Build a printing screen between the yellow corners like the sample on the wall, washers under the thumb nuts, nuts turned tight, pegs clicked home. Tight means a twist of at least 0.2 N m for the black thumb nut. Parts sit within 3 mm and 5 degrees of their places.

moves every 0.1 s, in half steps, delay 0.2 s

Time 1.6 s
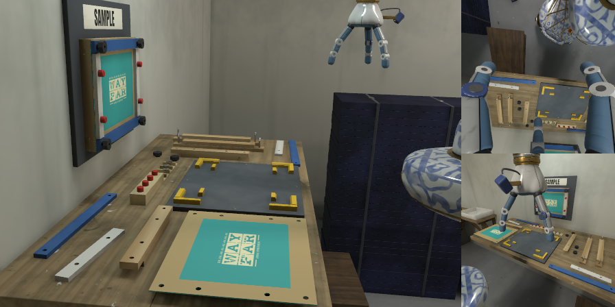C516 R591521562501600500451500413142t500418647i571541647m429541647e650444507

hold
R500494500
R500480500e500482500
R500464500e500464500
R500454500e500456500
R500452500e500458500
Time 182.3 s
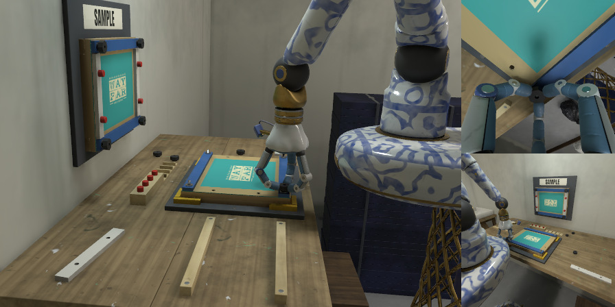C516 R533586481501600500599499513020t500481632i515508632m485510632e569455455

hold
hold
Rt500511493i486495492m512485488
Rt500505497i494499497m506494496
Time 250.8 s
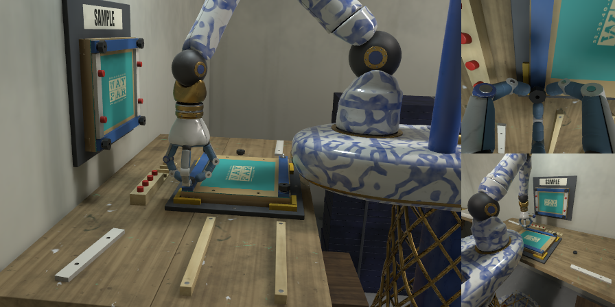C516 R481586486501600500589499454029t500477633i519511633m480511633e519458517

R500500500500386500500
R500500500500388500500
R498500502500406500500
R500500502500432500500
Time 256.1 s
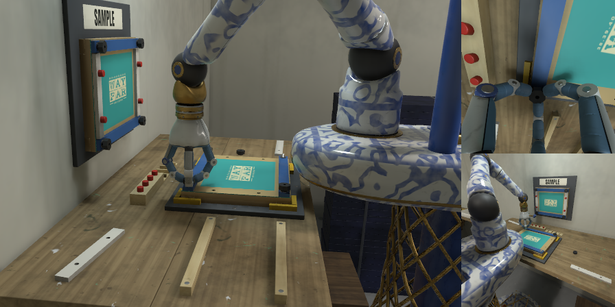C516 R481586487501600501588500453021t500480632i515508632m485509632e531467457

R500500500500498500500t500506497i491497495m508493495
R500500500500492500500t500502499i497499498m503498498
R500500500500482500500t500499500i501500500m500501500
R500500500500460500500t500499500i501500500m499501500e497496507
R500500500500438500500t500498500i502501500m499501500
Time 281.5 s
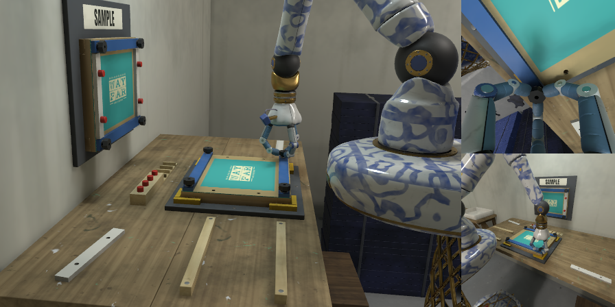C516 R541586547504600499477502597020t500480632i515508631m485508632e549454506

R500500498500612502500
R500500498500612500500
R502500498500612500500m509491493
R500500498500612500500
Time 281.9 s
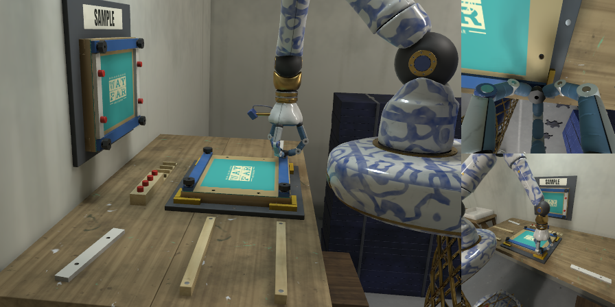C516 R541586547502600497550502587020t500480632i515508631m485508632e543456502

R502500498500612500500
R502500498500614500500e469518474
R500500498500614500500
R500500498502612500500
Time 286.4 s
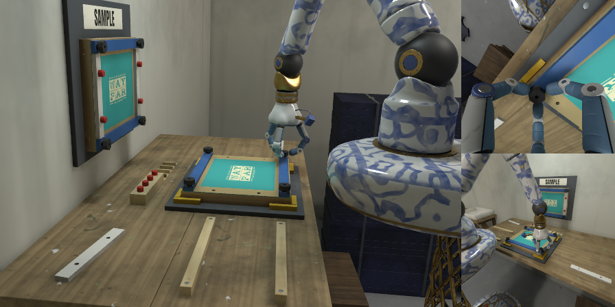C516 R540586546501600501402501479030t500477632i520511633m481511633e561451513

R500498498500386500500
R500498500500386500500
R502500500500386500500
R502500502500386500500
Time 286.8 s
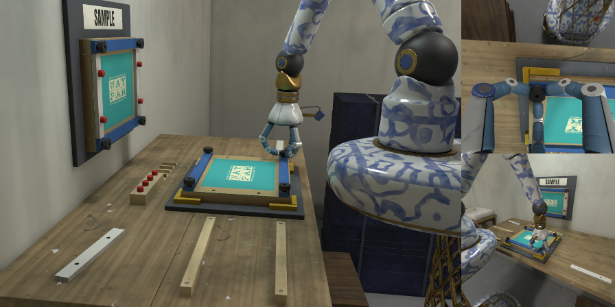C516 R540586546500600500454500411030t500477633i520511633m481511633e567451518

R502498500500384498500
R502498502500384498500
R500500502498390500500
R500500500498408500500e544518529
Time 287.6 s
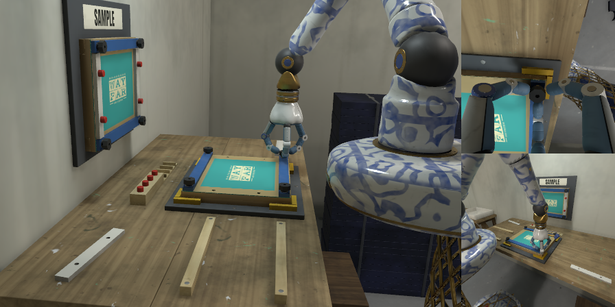C516 R540585546501600499586499449030t500477633i520511633m481511633e584456529

hold
R500498500500502500500t500503500i497499500m503498500
R500498500500506500500t500506500i496498500m505497500
R500500500500514500500i496497500
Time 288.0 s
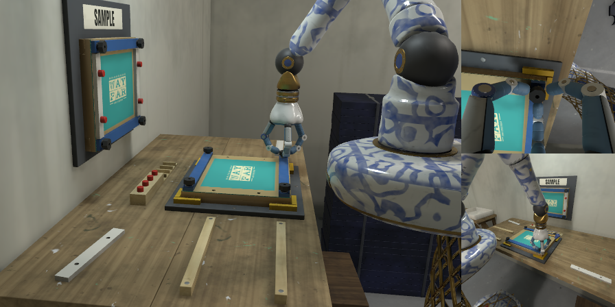C516 R540585547501600499587499451030t500477633i520511633m481511633e585457530

R500500500500524500500t500499500i496497500m501500500
R502500500500546500500t500500499i499500499m502499498
R502500498500572500500t500503497i495498496m506496496
R498500498500594500500t500508496i491497494m510493493
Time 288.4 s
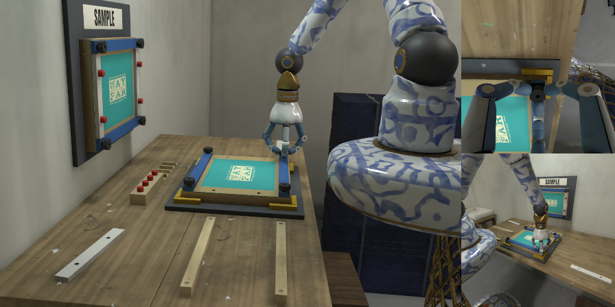C516 R540585547501600499579499438023t500479633i517509633m483510634e584456529

R498500498500606500500t500509495i488495493m512491492
R498500500502612500500i489495493
R500500500500614500500m510491492
R500500500500614500500
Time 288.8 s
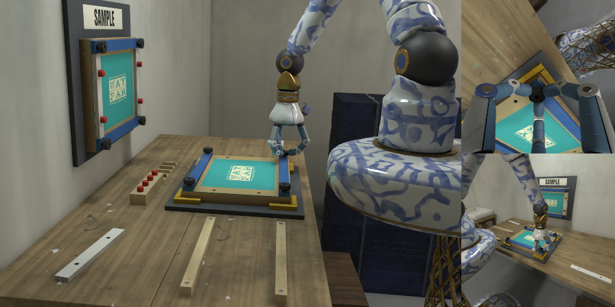C516 R540586546500600499518499402021t500481632i515508632m485510632e578454525

R498500500500612500500m510490492
R498500500500612498500
R500500500500612500500
R500500500500614500500
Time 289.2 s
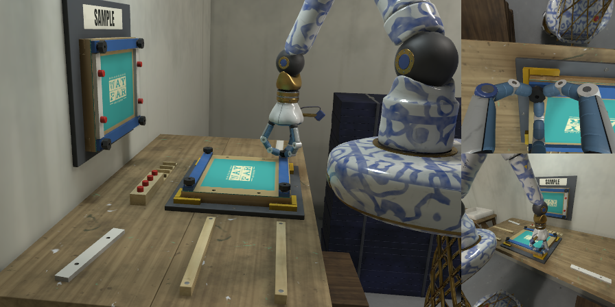C516 R540586546500600499445499416021t500481632i515508632m485510632e571452521

R500500502500614500500
R500500502500612500500
R500500502500612500500
R500500502498614500500
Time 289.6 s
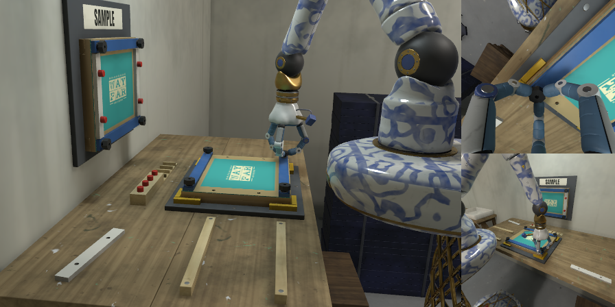C516 R540586547500600500401500487021t500481632i515508632m485510632e564451516

R500500502498614500500m509489492
R502500502500612500500
R502500502500612500500
R502500500500614500500
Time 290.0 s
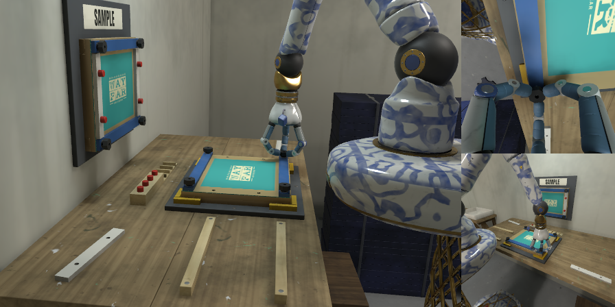C516 R540586547501600500433500575021t500480632i515508632m485510632e558451512

R502500500500614500500
R502500500502612500500
R502500500502612500500
R502500500500612500500
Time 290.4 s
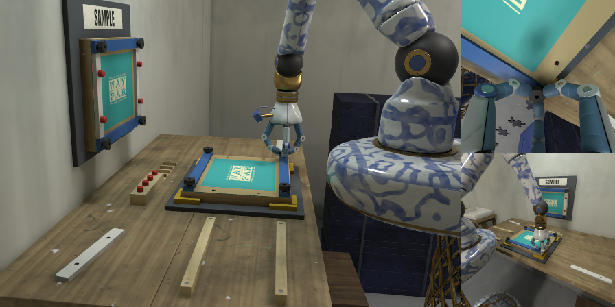C516 R541586547501600500514500599021t500480632i515508632m485510632e551453507

R502500500500614502500
R502500498502614500500i490496494m509488492
R502500498502612500500
R500502498500612500500
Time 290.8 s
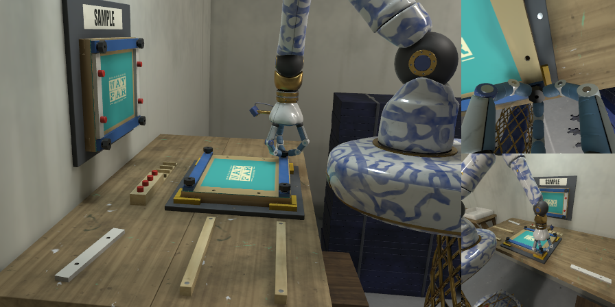C516 R541586548501600500584499554021t500480632i515508632m485509632e544455502

R500502498500614500500
R500502498502614500500
R500502498502612500500
R500502498500612500500
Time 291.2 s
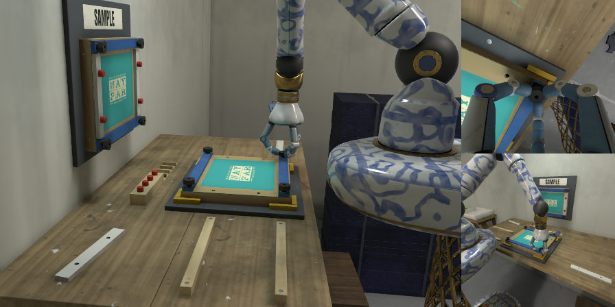C516 R541586547501600500596499471021t500480632i514509631m484509633e537459497

R500502498500612498500
R498502498500614498500
R498502498500610500500
R498502500500592500500i492495494
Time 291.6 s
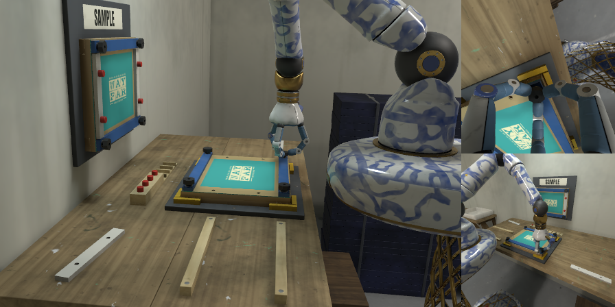C516 R541585547501600500541499409021t500480632i514509631m484509633e531464491

R498502500500568498500
R500502500500538498500
hold
hold
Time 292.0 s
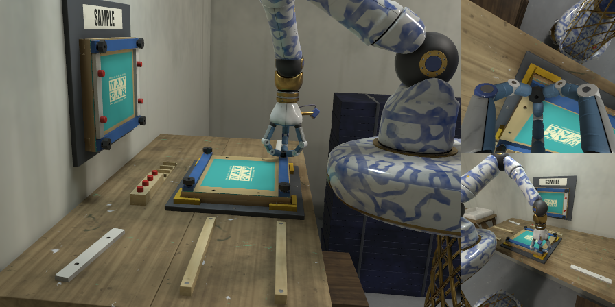C516 R541585547501600500481500402021t500480632i514508631m484509633e526468488

R500502502500492500500t500507496i494496496m508492494
R500502502500480500500t500502499i498499499m503497498
R500502502500460500500t500499500i501500500m500501500
R500502500500436498500t500498500i501501500m499501500e508492508
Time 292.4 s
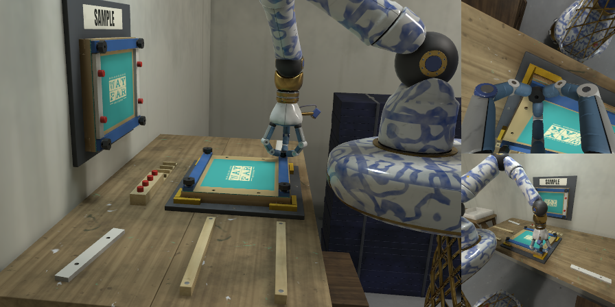C516 R541585547501600500482500402021t500480632i515508632m484509633e526468487

R500500500498414498500t500498500i501501500m498501500
R500500502498396500500t500497500i502501500m498501500
R502500502500390500500m498501500
R502500500500390500500t500499500
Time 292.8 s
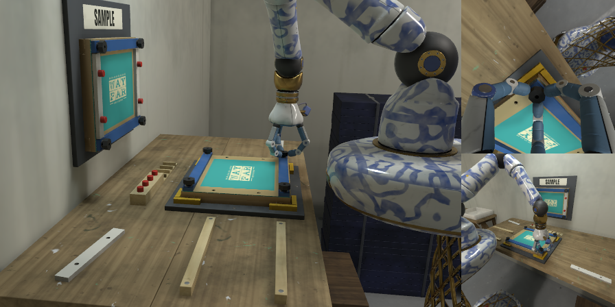C516 R541586547501600499534499406025t500478632i516510632m482510633e528466490

R500500500500388500500t500501500i502501500m499501500
R500498502500388500500
R500498502500390500500
R500500500500390500500
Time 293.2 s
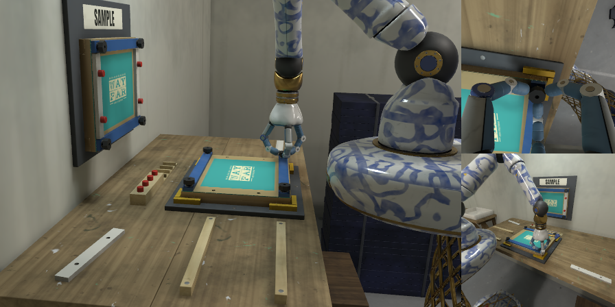C516 R541586547501600500593498463029t500477632i518511632m481511633e534461495

R500500500500390500500i501500501
R500498502500390500500
R498498502500390500500
R498500500500390500500
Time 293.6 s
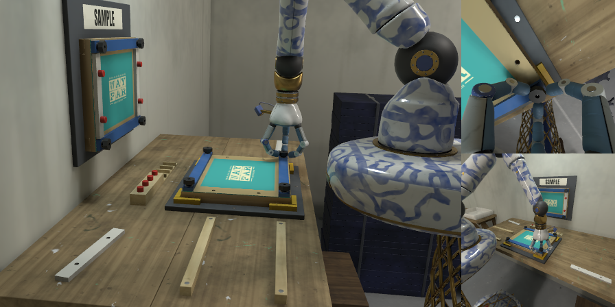C516 R541586547502600500590498544029t500477632i519511632m480511633e541457500

R500500500500390500500
R500500500500390500500
R500498500498390500500
R500498498498390498500
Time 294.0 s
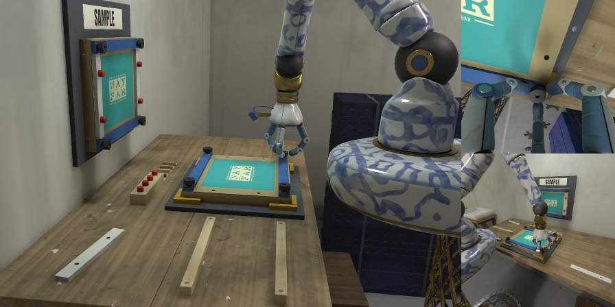C516 R541586547501600501527499596030t500477632i520511633m480511633e548454505

R498500498500390500500
R498500500500392500500
R500500500500392500500
R500500498500390500500
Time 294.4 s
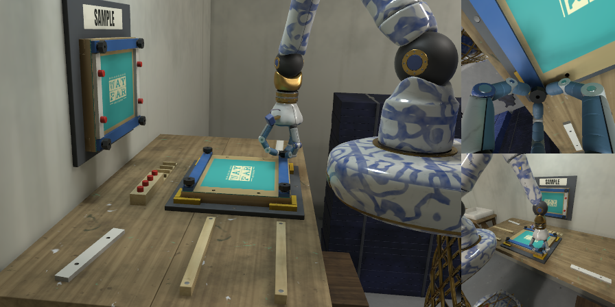C516 R540586547501600501446500584030t500477632i520511633m480511633e555452510

R502500498500390500500
R502500498500390500500
R502500500500390498500
R500498500500390498500
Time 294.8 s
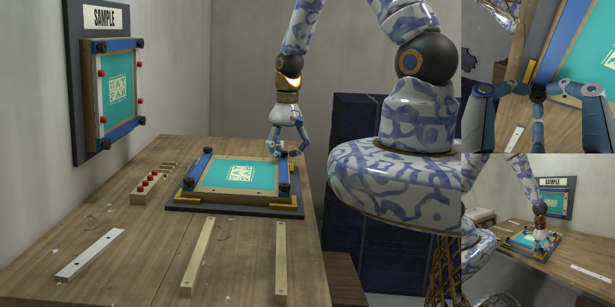C516 R540586547500600500401500516030t500477632i520511633m480511633e561451514

R500500498498390500500
R502500498498392500500
R502500500500392500500
R500498500500390500500
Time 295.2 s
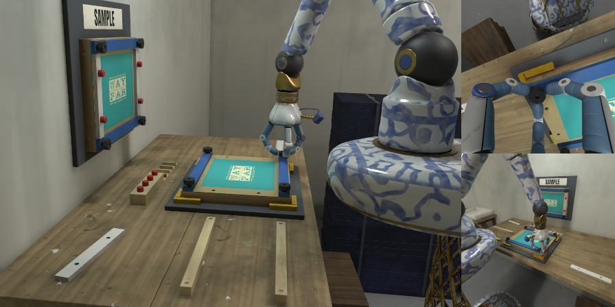C516 R540586546500600499422499437030t500477632i520511633m480511633e568452519

R502498500500390500500
R502500502500390500500
R500500502500390500500
R500500500500390500500
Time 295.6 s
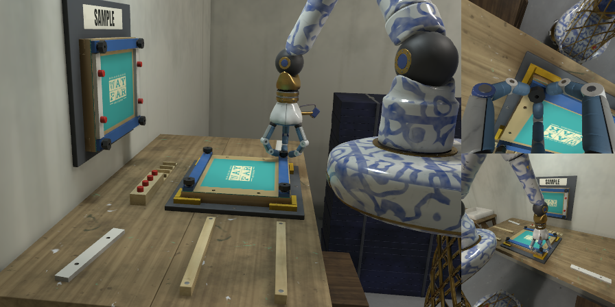C516 R540586546501600499495499400030t500477632i520511633m480511633e575453523

R502500500500390500500
R502500502500394500500
R500500502498412500500
R500500500498432500500e541522526
